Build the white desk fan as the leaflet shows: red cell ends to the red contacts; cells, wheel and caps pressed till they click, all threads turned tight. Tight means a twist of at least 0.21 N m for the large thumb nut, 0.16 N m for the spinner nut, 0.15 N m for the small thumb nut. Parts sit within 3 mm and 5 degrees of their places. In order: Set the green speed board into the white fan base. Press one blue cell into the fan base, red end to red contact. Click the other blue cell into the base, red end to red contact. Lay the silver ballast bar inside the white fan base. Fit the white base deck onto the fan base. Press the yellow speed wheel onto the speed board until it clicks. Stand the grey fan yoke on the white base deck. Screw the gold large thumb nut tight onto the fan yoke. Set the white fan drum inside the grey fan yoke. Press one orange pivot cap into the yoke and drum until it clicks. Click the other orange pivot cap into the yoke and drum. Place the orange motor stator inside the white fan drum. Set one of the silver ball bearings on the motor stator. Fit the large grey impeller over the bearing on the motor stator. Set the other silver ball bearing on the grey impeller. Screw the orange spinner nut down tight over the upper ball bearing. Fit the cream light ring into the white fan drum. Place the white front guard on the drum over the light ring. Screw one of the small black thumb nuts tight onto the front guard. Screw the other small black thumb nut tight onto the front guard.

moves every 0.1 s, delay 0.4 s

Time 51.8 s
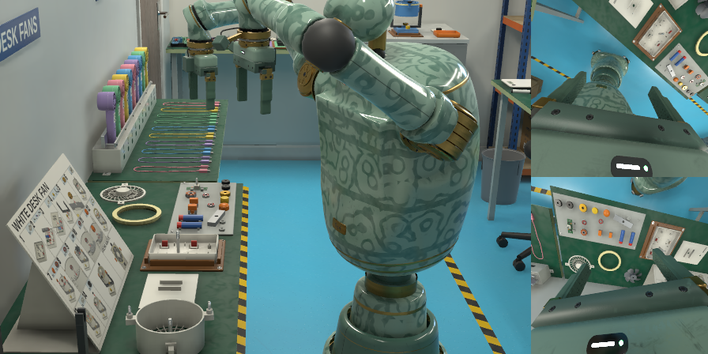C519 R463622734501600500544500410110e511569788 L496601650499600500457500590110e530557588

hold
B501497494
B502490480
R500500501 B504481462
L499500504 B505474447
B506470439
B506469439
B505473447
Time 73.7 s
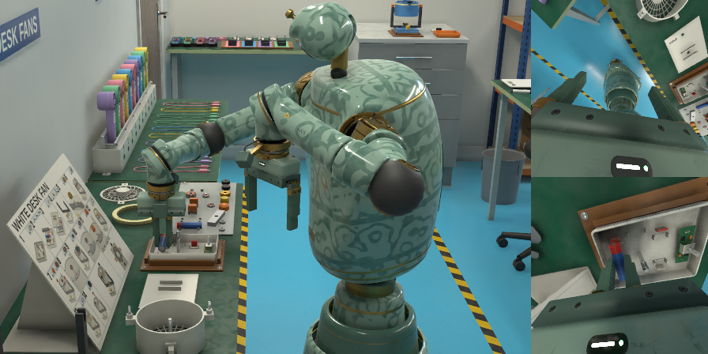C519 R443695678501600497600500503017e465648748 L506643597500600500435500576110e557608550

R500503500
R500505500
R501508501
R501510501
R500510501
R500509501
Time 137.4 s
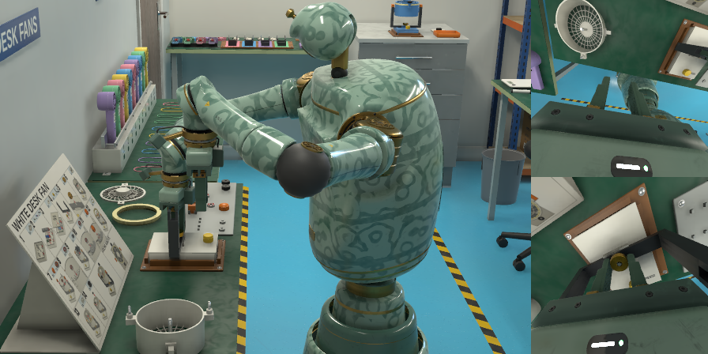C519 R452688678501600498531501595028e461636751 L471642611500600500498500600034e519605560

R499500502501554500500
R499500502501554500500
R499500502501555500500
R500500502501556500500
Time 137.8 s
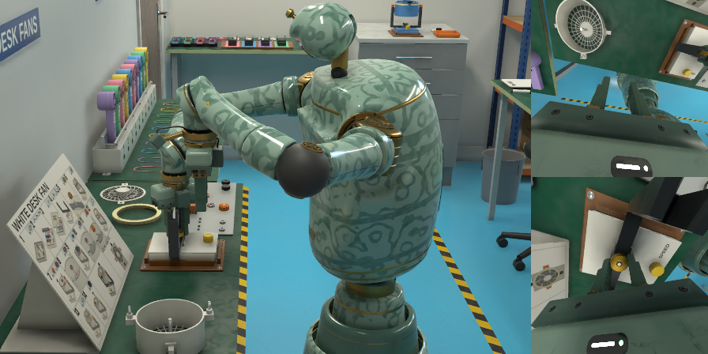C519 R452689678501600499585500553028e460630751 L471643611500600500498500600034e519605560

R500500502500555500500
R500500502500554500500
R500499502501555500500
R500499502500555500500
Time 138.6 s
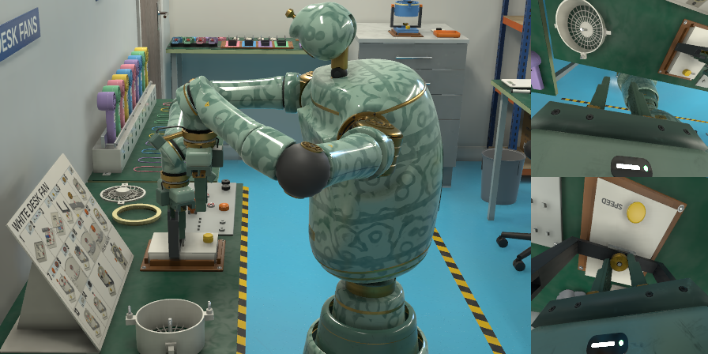C519 R452689678501600499544499410028e458619750 L471643611500600500498500600034e519605560

R500499501500555500500
R500499501500551500500
R500499501500532500500
R499499501500512500500
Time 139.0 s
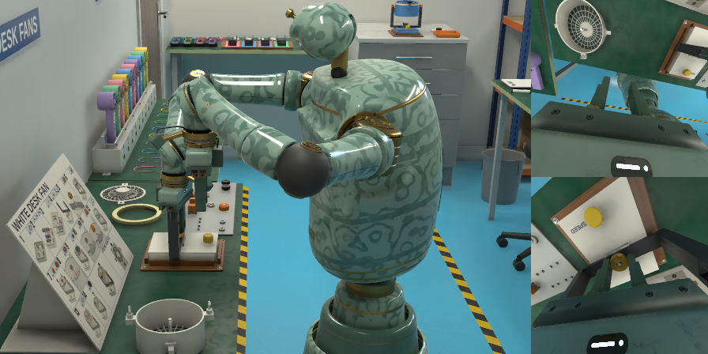C519 R452689679501600499477499403028e458614748 L471643611500600500498500600034e519605560

hold
hold
R499499501500500500510
hold
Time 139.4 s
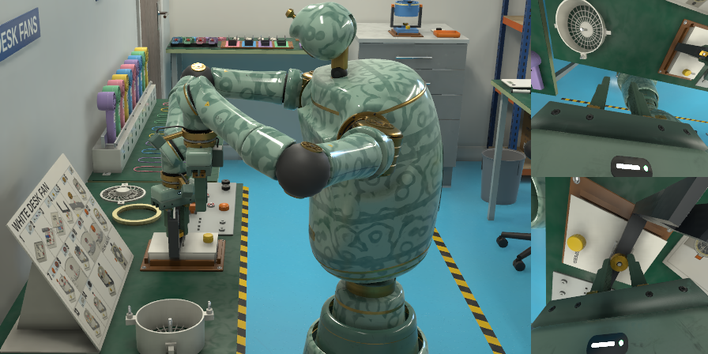C519 R452689679501600499421500438028e458609747 L471643611500600500498500600034e519605560

hold
R501499500
R501499500500498500500
R501499500500492500500
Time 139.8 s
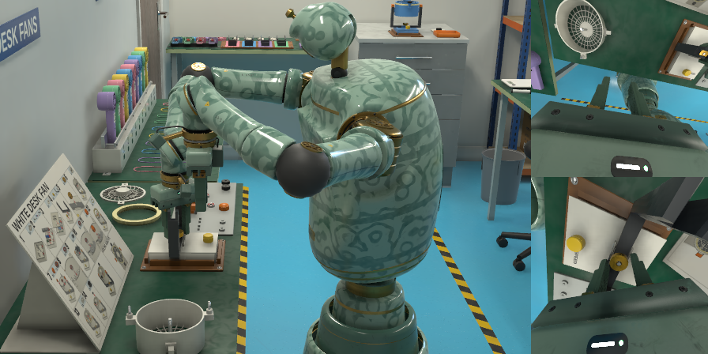C519 R452689679501600499420500440038e459608747 L471642612500600500498500600034e519605560

R501499500500483500500
R501499500500468500500
R501499500500454500500
R500500500500448500500
R500500500500447500500
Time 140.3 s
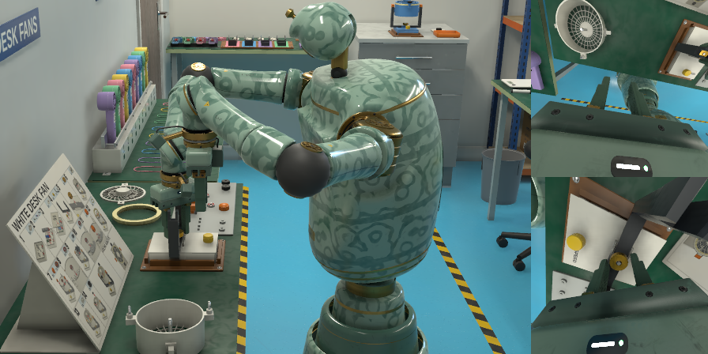C519 R452689679501600499421501438038e458609747 L471643612500600500498500600034e519605560

R500500500500447500500
R501500501500447500500
R501500501500446500500
R501499500500447500500
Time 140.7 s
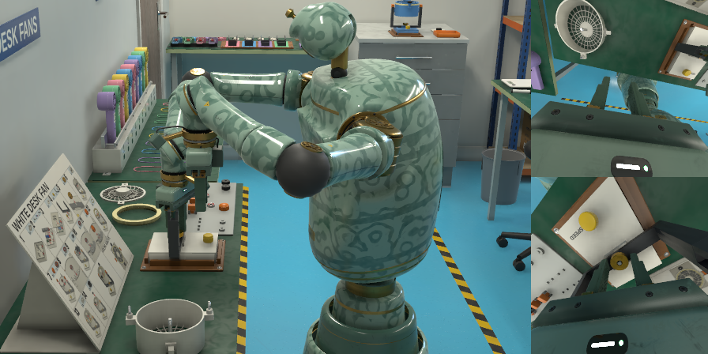C519 R452688679501600499472499404038e458613748 L471643612500600500498500600034e519605560

R501500500500447500500
R500500500500447500500
R500500500500447500500
R501500500500448500500
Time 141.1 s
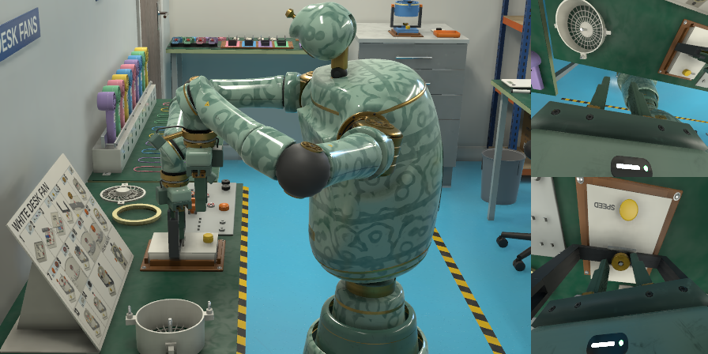C519 R452688679501600499547498412038e458619750 L471643612500600500498500600034e519605560

R501500500500447500500e502516501
R501499500500447500500
R500500501500447500500
R500500500500447500500
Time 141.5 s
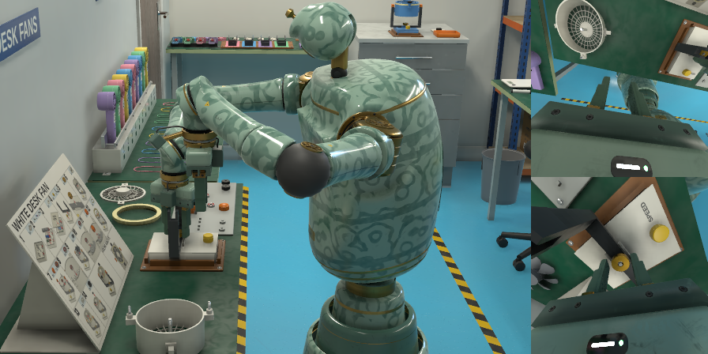C519 R452688679502600499595498470038e459624751 L471643612500600500498500600034e519605560

R501500500500447501500
R501499500500448501500
R501500500500447500500
R501500500500447499500
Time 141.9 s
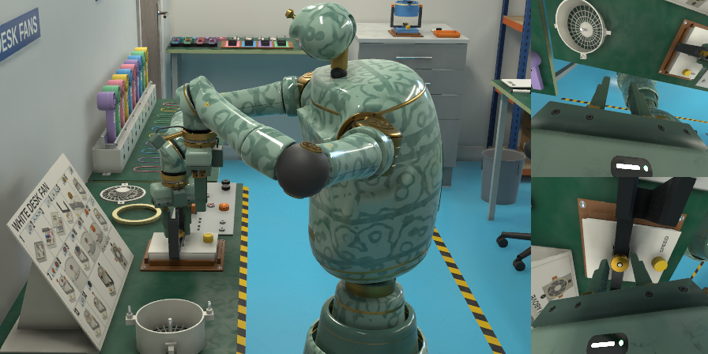C519 R452688679502600499593499537038e460630751 L471643612500600500498500600034e519605560

R501500500500447500500e505516499
R500499500500447500500
R501500500500447500500
R501500500499447500500
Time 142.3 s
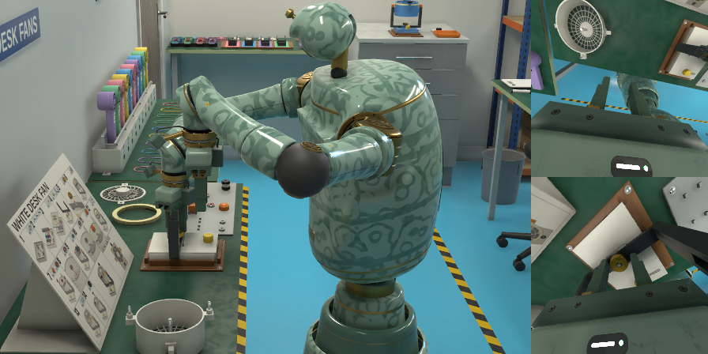C519 R452688679501600499541500591038e461635751 L471643612500600500498500600034e519605560

R501500500499447500500
R500499500500451500500
R500500500500469500500
R500500500500488500500
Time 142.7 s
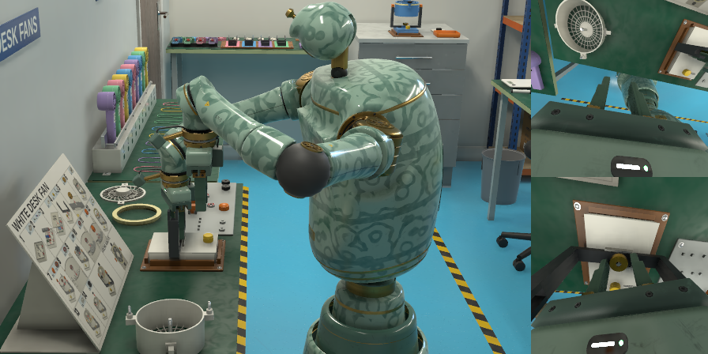C519 R452688679501600500464501593038e463641750 L471642612500600500498500600034e519605560

hold
R501499500500500500462
hold
hold
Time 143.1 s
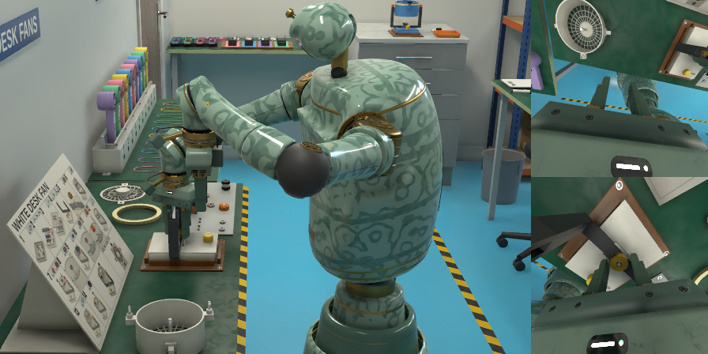C519 R452688679501600499410502545038e464645749 L471643612500600500498500600034e519605560

hold
R500500501500502500500
R500500501500508500500
R500501501500517500500e500500500
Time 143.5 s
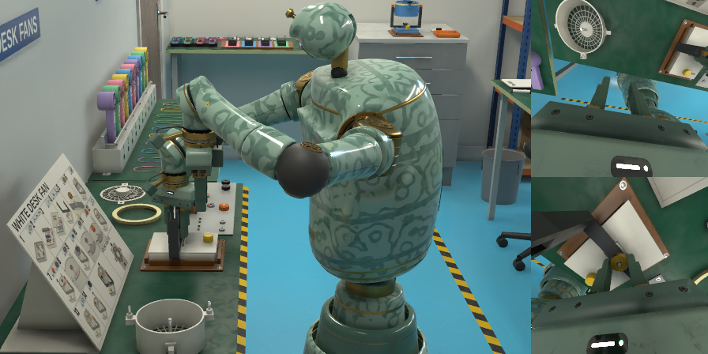C519 R452688679501600499410502543028e464645749 L471643612500600500498500600034e519605560

R500501501500532500500
R500501501501546501500
R500501501501553500500
R500501501500554500500
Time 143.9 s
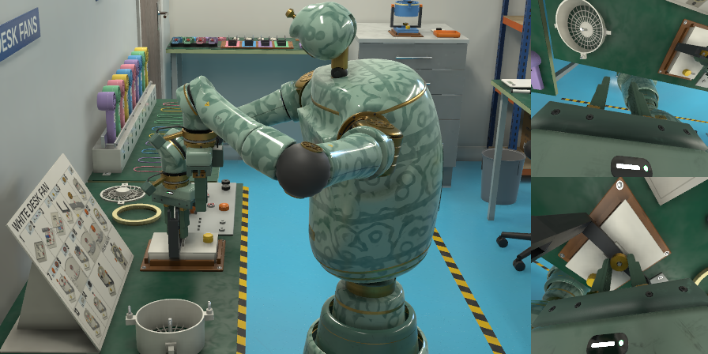C519 R452688679502600499413502550028e464645749 L471642611500600500498500600034e519605560

R500501501501554501500e497490501
R499501501501554500500
R499501501501553500500
R499501502501553500500
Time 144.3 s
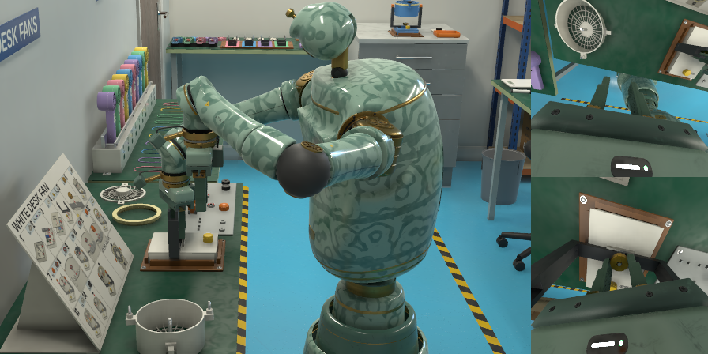C519 R452689679502600499462502592028e463641750 L471643611500600500498500600034e519605560

R499501502501554500500
R499501502501555500500
R499500502501554500500
R499500502501554500500e497489499
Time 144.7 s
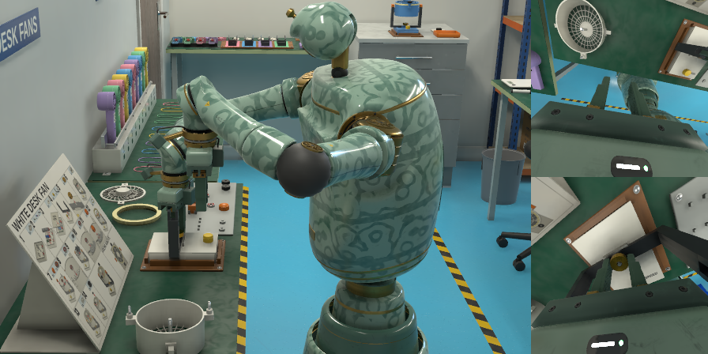C519 R452689678502600498538501593028e461636751 L471642611500600500498500600034e519604560

R499500502501554500500
R499500502501554500500
R500500502501553500500
R500500502501554500500
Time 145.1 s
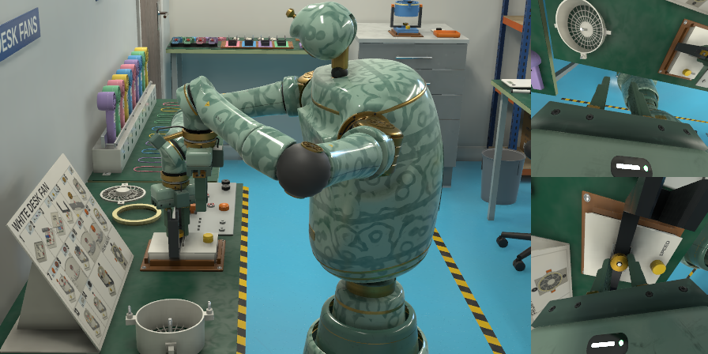C519 R452689678501600498592499538028e460630751 L471643611500600500498500600034e519605560

R500500502501553500500
R500500502501554500500
R500500502500554500500
R500500502500554500500e500489499
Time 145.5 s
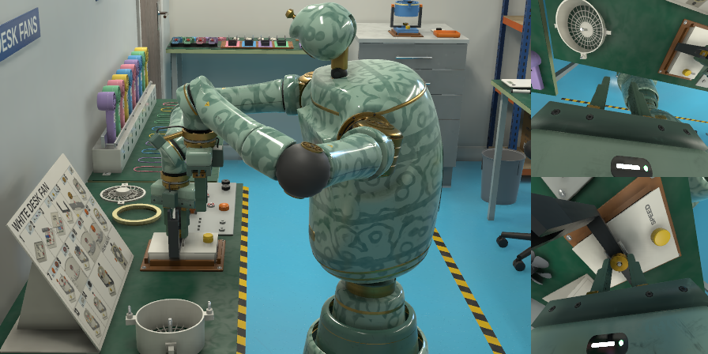C519 R452689678501600499593499462028e459625751 L471642611500600500498500600034e519605560

R500500502500553500500
R500499501500554500500
R500499501500554500500
R500499501500554500500
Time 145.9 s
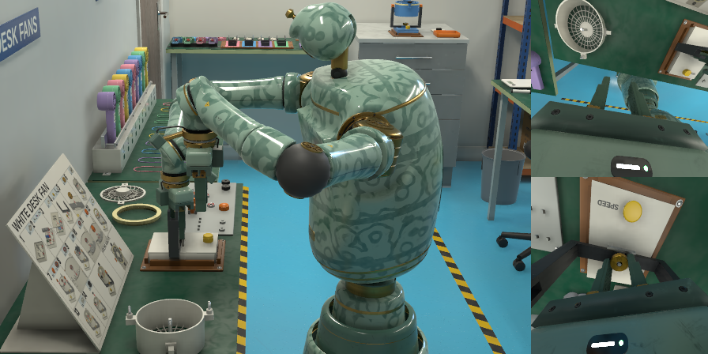C519 R452689678501600499538498408028e458619750 L471643611500600500498500600034e519605560

R500499501500553500500
R500499501500550500500
R499499501500532500500
R499499501500512500500
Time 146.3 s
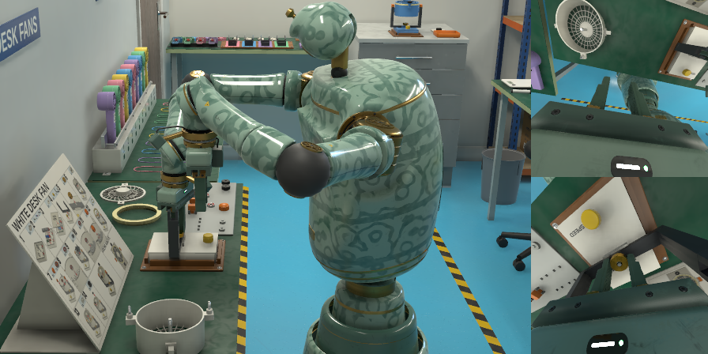C519 R452689679501600499471499404028e458614748 L471643612500600500498500600034e519604560

hold
hold
R499499501500500500510
hold
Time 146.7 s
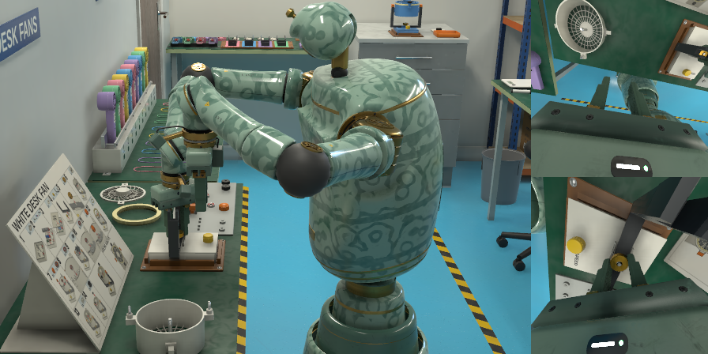C519 R452689679501600499418501442028e459609747 L471643611500600500498500600034e519604560

hold
hold
R501499500500496500500
R501499500500488500500
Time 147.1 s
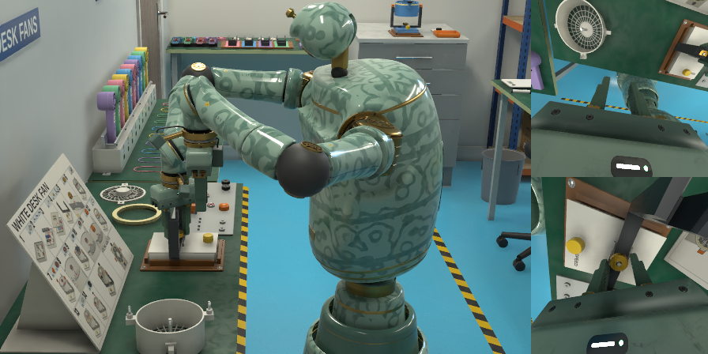C519 R452689679501600499417500444038e459608747 L471642611500600500498500600034e519604560

R501499500500475500500
R501499500500461500500
R501500500500451500500
R501500500500448500500
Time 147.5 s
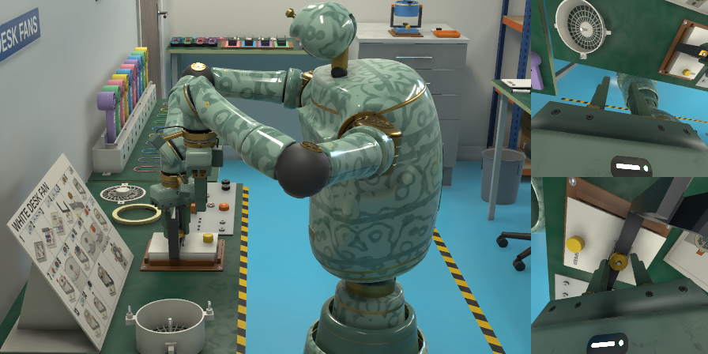C519 R452689679502600499420501440038e459609747 L471643612500600500498500600034e519604560

R500500500500447500500
R500500500500447500500
R501500500500448500500
R501499500500448500500
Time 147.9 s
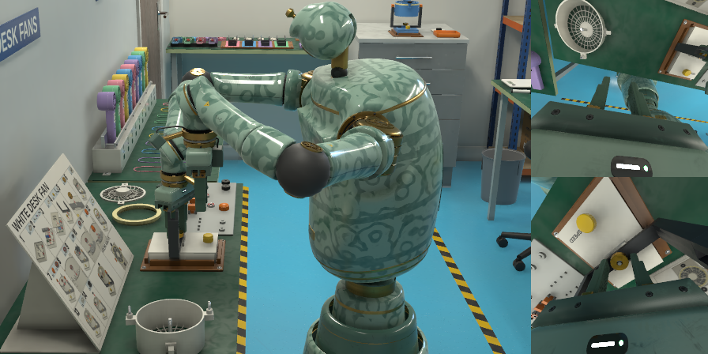C519 R452689679502600499466500406038e458612748 L471643612500600500498500600034e519604560

R501499500500447500500
R500500500500448500500e501516502
R501500501500447500500
R501500501500448500500
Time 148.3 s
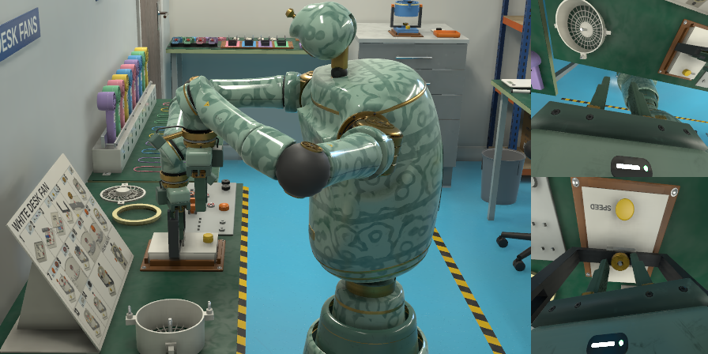C519 R452689679502600499542498409038e458618750 L471643612500600500498500600034e519604560

R501500500500448500500
R500500500500447500500
R500500500500447500500
R500500500500447500500
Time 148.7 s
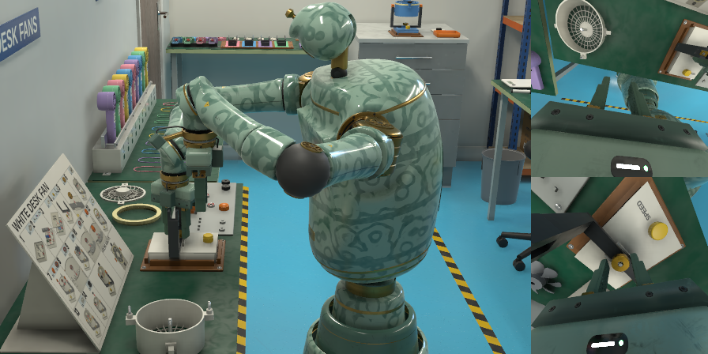C519 R452689679502600499589498455038e459624751 L471643612500600500498500600034e519605560

R501500500500447500500
R501499500500447500500
R501499500499448500500e504515500
R501500500499448500500
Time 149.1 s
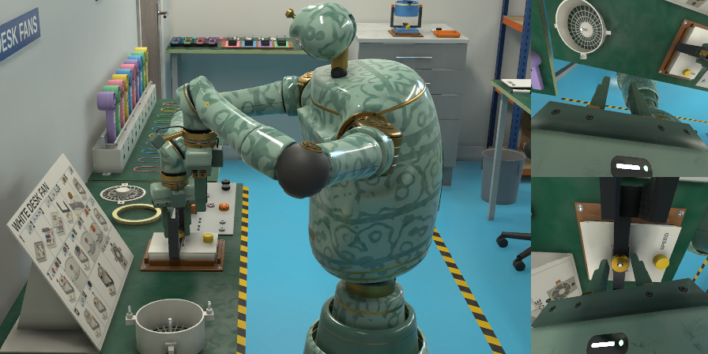C519 R452689679502600499592499539038e460629751 L471643612500600500498500600034e519605560

R501500500500448500500
R501500500500447500500
R500500500500447500500
R500500500500447500500
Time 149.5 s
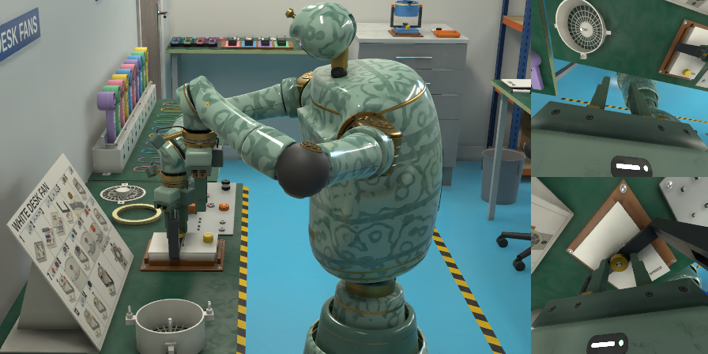C519 R452689679502600499539500592038e461635751 L471643611500600500498500600034e519605560

R501500500500447500500e505515498
R501500500499447500500
R500499500499459500500
R500499501500480500500
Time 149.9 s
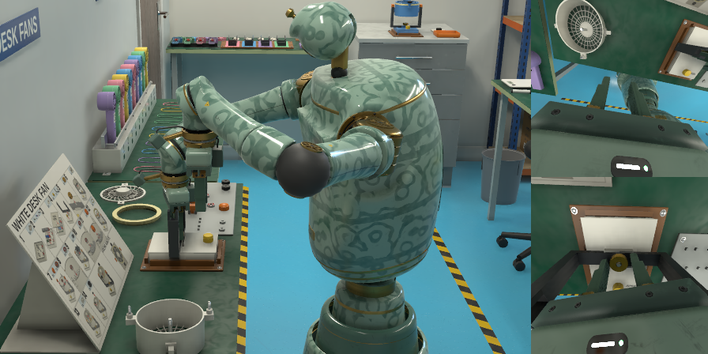C519 R452689679502600499464501593038e462640750 L471643612500600500498500600034e519604560

hold
R501500500
R501500500500500500462
hold
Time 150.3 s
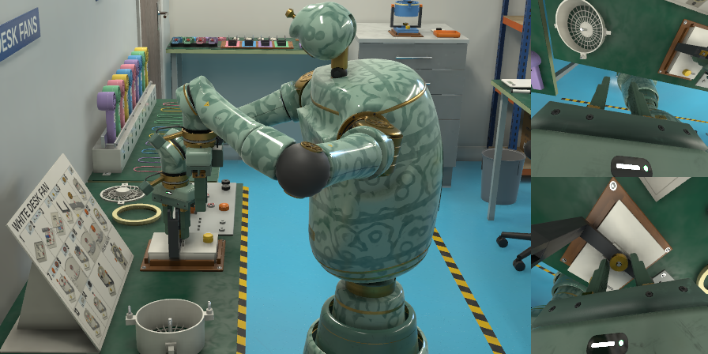C519 R452689679501600499416502554038e464645749 L471643612500600500498500600034e519605560

hold
hold
R500500500500505501500
R500501500500512501500
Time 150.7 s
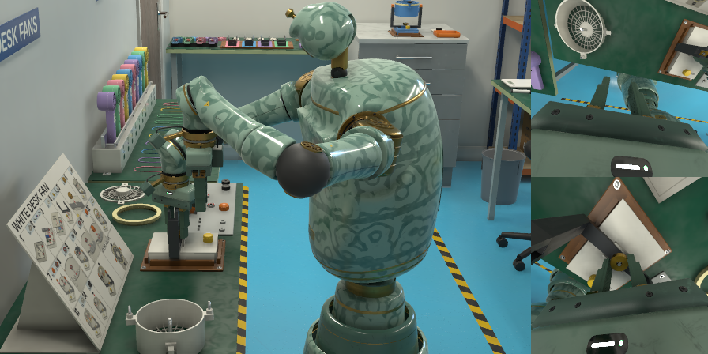C519 R452689679502600499414502550029e464645749 L471643611500600500498500600034e519605560

R500501501500524500500
R500501501500540500500
R500501501501550500500
R499501501501553500500e496491501
R499501501501554500500
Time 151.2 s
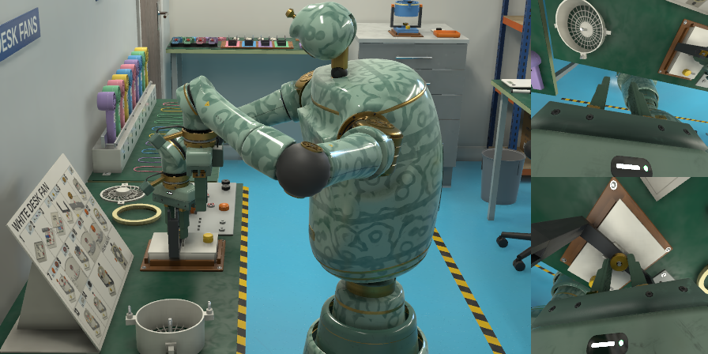C519 R452689679501600499418502557029e464645749 L471642612500600500498500600034e519605560

R499501501501553501500
R499501501501553501500
R499501501501553501500
R499501502501553500500
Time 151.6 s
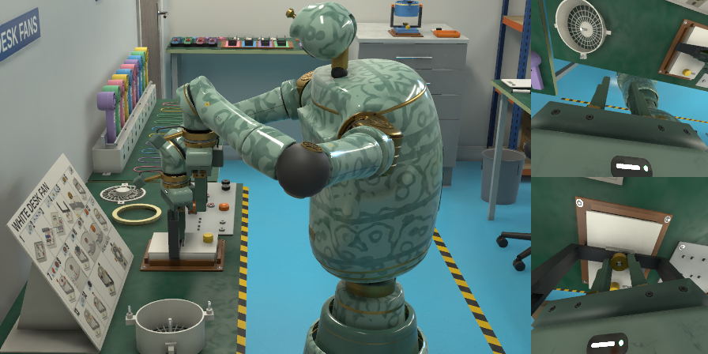C519 R452689679502600499460502592029e462640750 L471643612500600500498500600034e519605560

R499501502500554500500e498490501
R499500502501554500500
R499500502501554500500
R499500502501553500500
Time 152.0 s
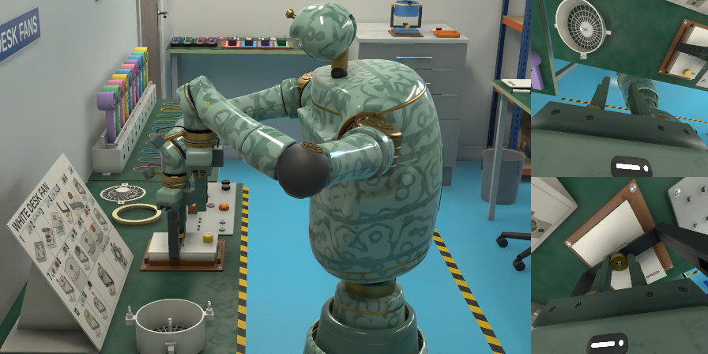C519 R452689678501600499535501594029e461635751 L471642611500600500498500600034e519605560

R499500502501553500500
R499500502501554500500
R500500502501554500500
R500500502500553500500e499490500
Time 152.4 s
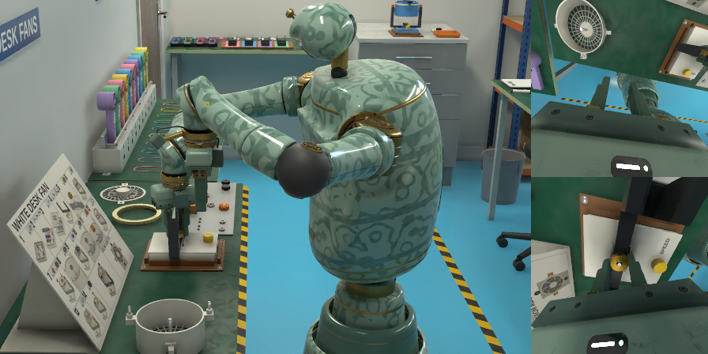C519 R452689678501600499594499534029e460630751 L471643611500600500498500600034e519605560

R500500502500554501500
R500500502501553500500
R500500502501553500500
R500500502501553500500
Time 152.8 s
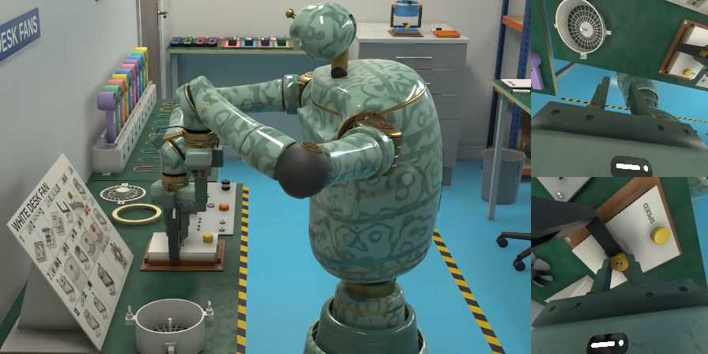C519 R452689678502600499591498459029e459624750 L471643611500600500498500600034e519605560

R500499502500553500500
R500499502500553500500
R500499501501553500500
R500499501501554500500
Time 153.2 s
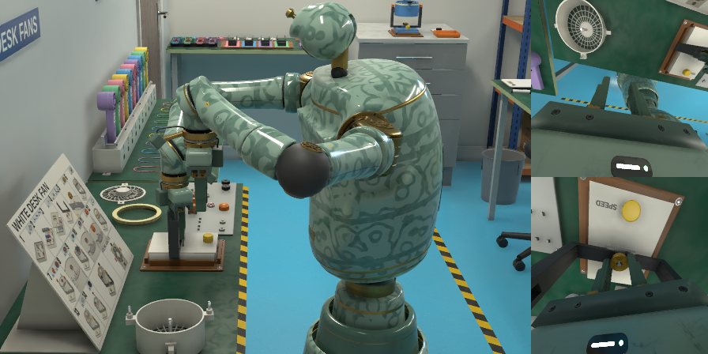C519 R452689678502600499536498407029e458619750 L471643611500600500498500600034e519605560

R500499501501553501500e500489495
R500499501500541501500
R500499501500521500500
hold
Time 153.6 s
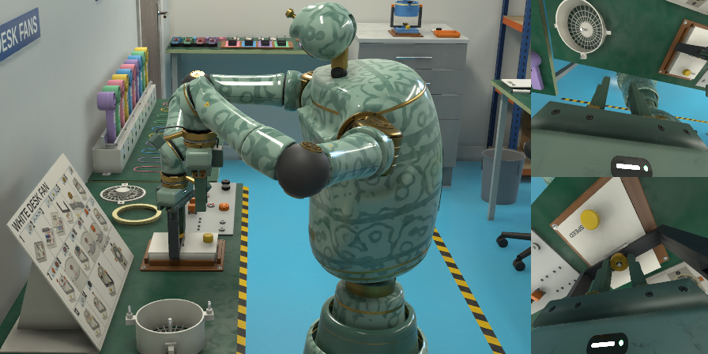C519 R452689679502600498470499405029e458613748 L471643611500600500498500600034e519605560

hold
hold
R499499500500499501510
hold
